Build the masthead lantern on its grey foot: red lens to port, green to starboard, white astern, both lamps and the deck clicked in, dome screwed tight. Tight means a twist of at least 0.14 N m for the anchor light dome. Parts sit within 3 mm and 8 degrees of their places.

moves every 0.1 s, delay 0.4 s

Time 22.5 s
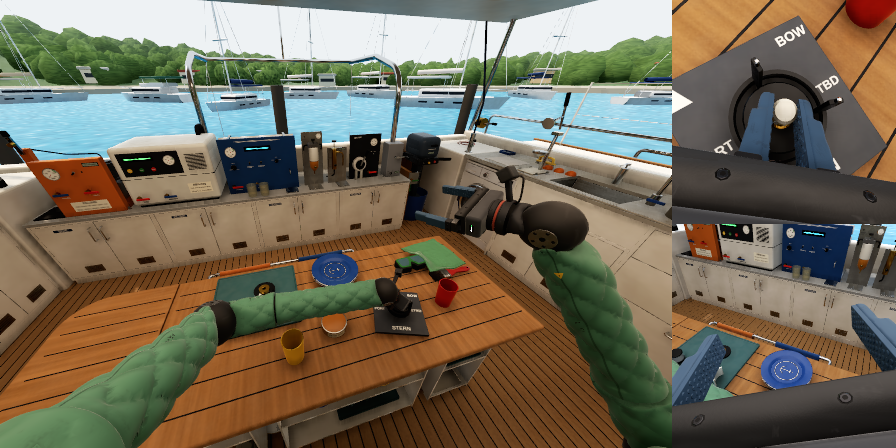C532 R559562371438516577572475564110e653647272 L566685397548576544567501426019e419636339

hold
hold
L499496499501500500513
L499497499
L499498499
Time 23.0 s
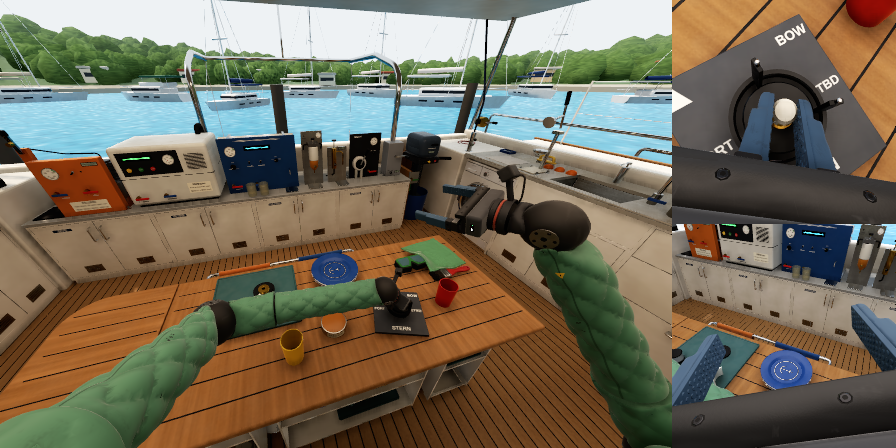C533 R558562370438516577572475564110e652647272 L566685396548576544567500426019e418636338

hold
hold
hold
hold
hold
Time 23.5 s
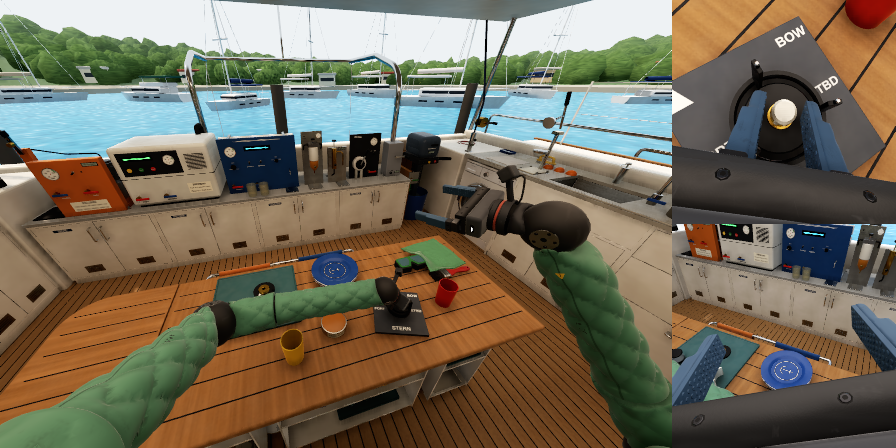C532 R558562370438516577572474564110e652647272 L566685396548576544567501426032e418636338

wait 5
L498492499
L497485499
L492474499499499500500
L484468498497498501500
L468472499494497502500
L454482499492495502500
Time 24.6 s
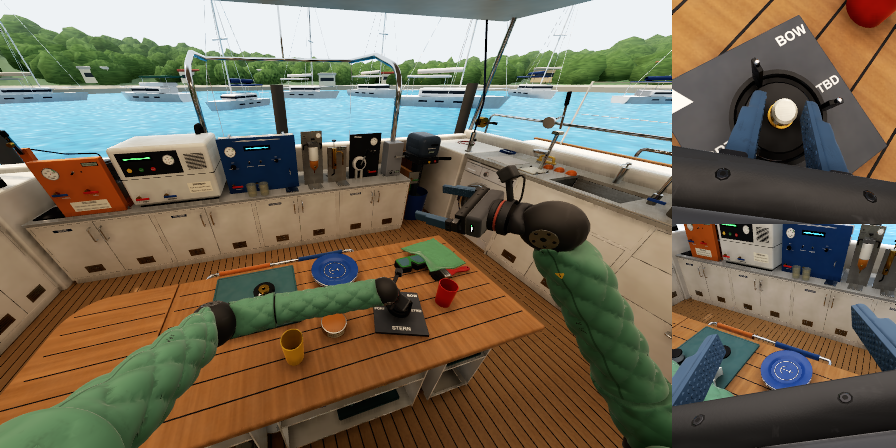C532 R558562370438516577572475564110e652647272 L566685396547576544567501426032e418636338

L442493499490493503500e462492494
L437498499489492504500
L434502499489492504500
L432502499489492504500
L432503498489492505500
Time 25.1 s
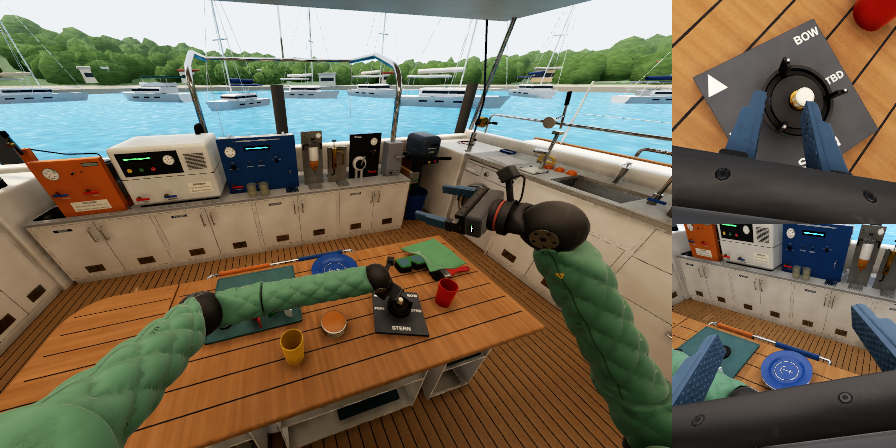C532 R558562370438516577572475564110e652647272 L554673396544580541571497429032e408629340

L434502499490492505500
L432502499490491505500
L432502499490491506500e465490484
L433501499490491506500
L433502498490491506500
